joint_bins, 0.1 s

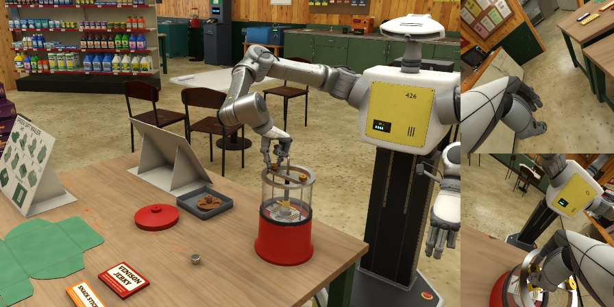R joints 99 55 -110 72 -38 97 45, 580 -223 294, 0 -2 -100, -94 33 0, 10, tips 16 32 134, 16 67 135, 7 49 68, -11 46 60. L joints 82 76 -100 131 39 -64 101, 600 275 204, 0 0 -100, -99 -17 0, 30, tips 15 -27 134, 25 -73 135, 7 -74 135, -11 -44 71. Torso joints 680. Base. Camera 1569 411 794, -72 -59 -37, -64 77 0

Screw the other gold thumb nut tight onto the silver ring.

127 139 128 140 135 104 160 0 128 128 128 128 128 128 128 128 128 128 128 128 128 128 128 128 128 128 128 75 128 128 128 128 128 128 128 128 128 128 128 128 128 128 128 128
